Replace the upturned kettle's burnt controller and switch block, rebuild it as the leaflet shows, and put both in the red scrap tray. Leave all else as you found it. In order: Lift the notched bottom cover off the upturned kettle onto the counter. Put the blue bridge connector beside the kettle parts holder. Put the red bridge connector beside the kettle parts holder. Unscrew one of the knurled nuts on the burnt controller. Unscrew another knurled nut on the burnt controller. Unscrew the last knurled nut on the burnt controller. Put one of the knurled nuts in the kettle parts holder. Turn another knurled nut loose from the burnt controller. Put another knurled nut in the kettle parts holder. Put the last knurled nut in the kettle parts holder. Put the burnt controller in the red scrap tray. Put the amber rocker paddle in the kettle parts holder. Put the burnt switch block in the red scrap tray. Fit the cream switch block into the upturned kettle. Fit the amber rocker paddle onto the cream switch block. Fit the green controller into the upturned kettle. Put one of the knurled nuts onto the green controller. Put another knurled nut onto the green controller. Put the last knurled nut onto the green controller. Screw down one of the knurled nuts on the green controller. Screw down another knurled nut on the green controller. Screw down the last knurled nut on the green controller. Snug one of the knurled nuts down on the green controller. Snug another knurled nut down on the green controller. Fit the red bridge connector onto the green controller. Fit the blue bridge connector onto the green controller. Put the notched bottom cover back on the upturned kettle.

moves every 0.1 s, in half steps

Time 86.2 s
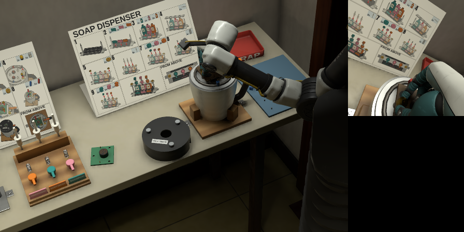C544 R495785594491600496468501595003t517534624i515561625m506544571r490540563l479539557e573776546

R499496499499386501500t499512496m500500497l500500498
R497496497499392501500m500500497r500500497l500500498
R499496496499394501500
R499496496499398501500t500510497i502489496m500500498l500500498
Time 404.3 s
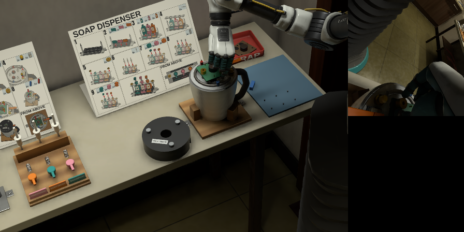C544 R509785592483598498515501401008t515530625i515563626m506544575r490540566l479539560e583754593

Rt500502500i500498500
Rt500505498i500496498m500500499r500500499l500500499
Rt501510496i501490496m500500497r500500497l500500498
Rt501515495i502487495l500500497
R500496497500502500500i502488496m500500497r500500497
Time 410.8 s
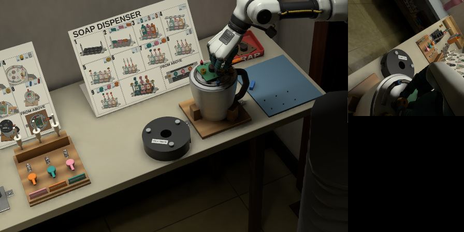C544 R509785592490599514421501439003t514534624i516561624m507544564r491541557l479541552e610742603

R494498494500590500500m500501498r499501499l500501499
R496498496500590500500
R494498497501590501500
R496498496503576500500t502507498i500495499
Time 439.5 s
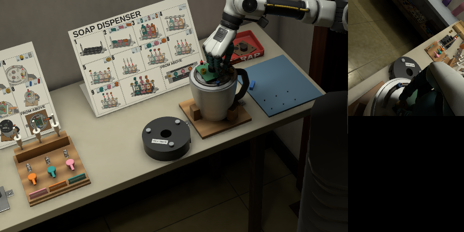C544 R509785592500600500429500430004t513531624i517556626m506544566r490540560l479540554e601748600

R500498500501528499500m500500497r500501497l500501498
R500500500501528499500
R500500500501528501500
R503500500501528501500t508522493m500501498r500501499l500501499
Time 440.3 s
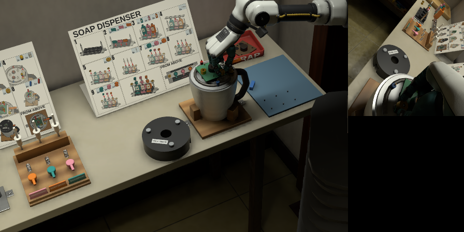C544 R509785592500600500408500462005t511531624i516556626m506545563r490542556l478542551e609745601

R501500501501528499500
R501500501501528499500
R500500503501530499500
R501500504501530499500t499516494i504479491
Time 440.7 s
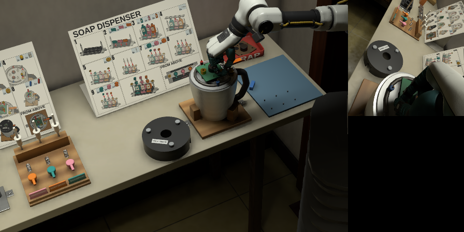C544 R508785591500600499402500480000t524547619i516553625m506545563r489543556l478542551e611748599

R503498506503528500500t493508497i504480491
R506498506503520500500t494504499i504480491
Ri504480491
Rt494505498i504479491
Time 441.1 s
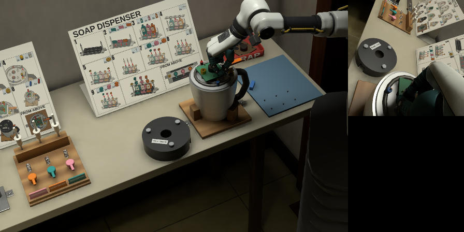C544 R508785591500600499400499491000t523548619i517552625m506545562r489543556l478542551e611752596

hold
hold
R507496507t494504498i504481491m500500501
R507494507t493496501i501492496m500500503r500500502l501499502
R507488507t492485504i499507499m500497506r501498507l500499503
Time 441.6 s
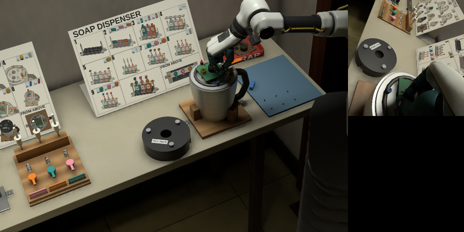C544 R508785591500600499400500491000t523548619i517552625m506545564r489543556l478541551e611751596

R507484507t492479505i499515500m500499510r501498509l500499505
R506480506t491477505i499515500l500499504
R504484504t489477505i499512501r500500504
R500488497t496492501i499504500m500500502l500500502
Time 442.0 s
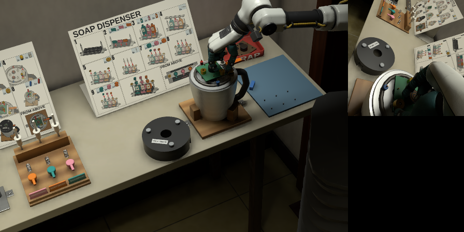C544 R509782593500600500400500492015t515526624i516567625m506544573r490540565l478540557e612748599

Rt499500500i499500500m500500501
Rt502504499i500498500l500500502
Rt501503500l501499502
hold
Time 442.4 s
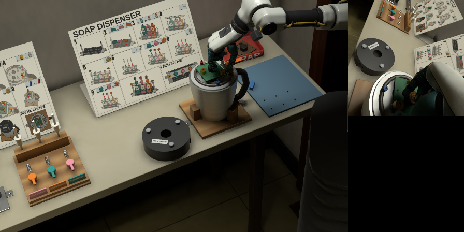C544 R509782592500600500400500492014t515526624i515567625m506543574r490541566l478540559e612747599

hold
hold
R499506499500468500500t500503499i500497499
R499514499500436500500t501508498i501492498m500500498r500500498l500500499
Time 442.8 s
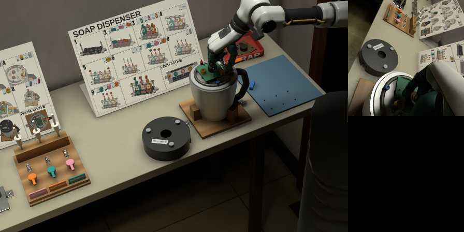C544 R509783592500600500402500478011t515528624i515565625m506543574r490541566l479539559e612746600

R499510501500420500500t500503499i500498499m499500500r500499500l501500500
R497502500499416499500t501507499i501494499m500500498r500500498l500500499
R497496497499416499500t500496501i499504501m500500501r500500501l500500501
R497496494499422501500t500499500i500501500
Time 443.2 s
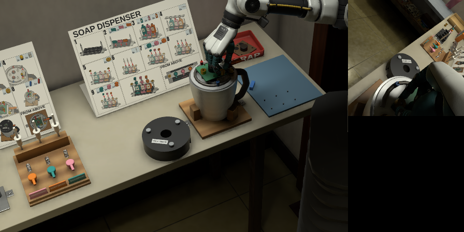C544 R509784592501600500430501429007t516532624i516563624m506543573r490540565l479539559e603746601

R499500496499448501500t499494501i499505501
R500504497t499497501i499502501m500500501
R503506497
R503504497t500505500i500496500
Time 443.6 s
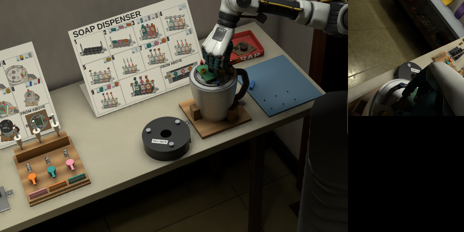C544 R509785592500600500442500418012t515528625i515566626m506543574r490540566l479539560e597750598

Rt500507500i500495500
Ri500494500
Rt500501500i501494500
Rt500500499i501494500
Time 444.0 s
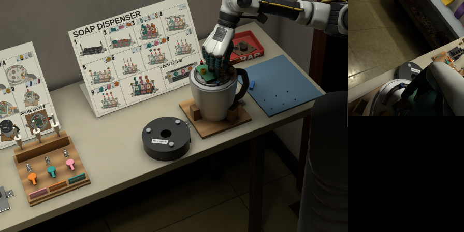C544 R509785592500600500442500418007t515531625i515562626m506543574r490540566l479539560e597750598

Ri501493499
Rt501509498i501493498
Rt501520495i502486495m500500497r500500497l500500498
Rt503528490i504478490l501500497
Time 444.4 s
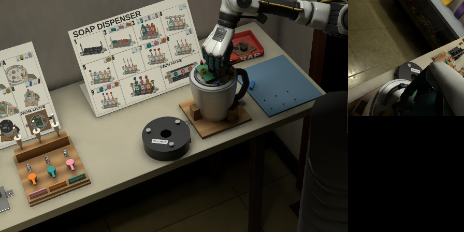C544 R509785592500600500442500419006t516531625i516559626m506544573r490540565l479539559e597750598

Rt502529489i504477489m500500497
Ri505476489m500500497r500500497l501501497
R500500497500510500500m500500497
R499498499500520500500m500500497r500500497l500500498
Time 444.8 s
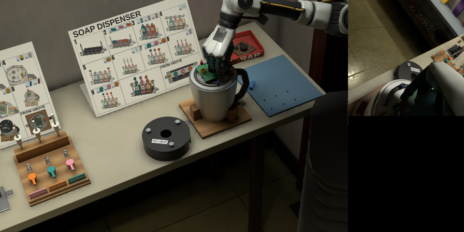C544 R509785592500600500438500421004t516532625i516558625m506544569r490540561l479540555e598750599

R499498501500526500500m500500497r500500497l500500498
R497498503501528501500
R499498501501528501500m500500497r500501497l500501498
R499498501501528501500
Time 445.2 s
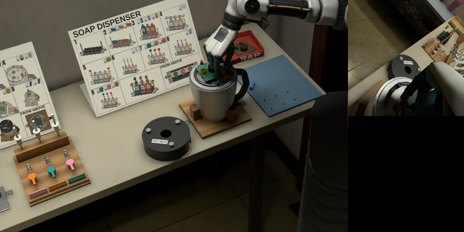C544 R509785592500600499425500434003t513533624i516558625m507544566r491541558l479540553e603747601

R499498501501530499500m500500497l500501498
R497498500501530499500t505527490r499501498
R497498503501528501500
R497498503501528501500t508527490m500501498r499501499l500501499
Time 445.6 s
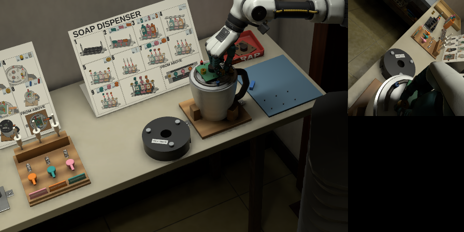C544 R509785592500600499414500450003t511533624i516558625m507544564r490542556l478541551e607745602

R497498503501528499500
R497498503501530499500
R497498503501530501500
R497498503501530501500t511527490i504478491r500501500
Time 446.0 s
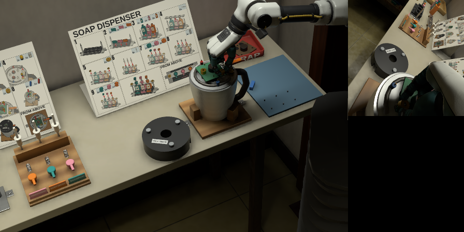C544 R509785591500600499406500467003t509533624i516557625m507545562r490542556l478542551e611745601

R497498503503528500500
R497498503501530499500t513527490
R497498503501530499500
R497498503501528499500
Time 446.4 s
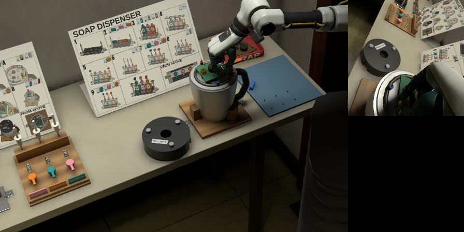C544 R509785591500600499401500486001t516535624i518557625m507545562r490543556l478542551e612748598

R499498504503518500500
hold
Rt495515493i502479490
Rt494508496
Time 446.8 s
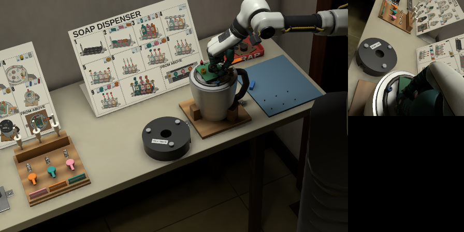C544 R508785591500600499400500491000t524550619i518554624m507545562r490543556l478542551e612751597

Rt494508496i502480490
Rt494505498i502482492m500500501l500500501
R503494506t492494502i500493497m500499505r500499502
R503490508t492481504i499508500m500498508r500498506l501499504
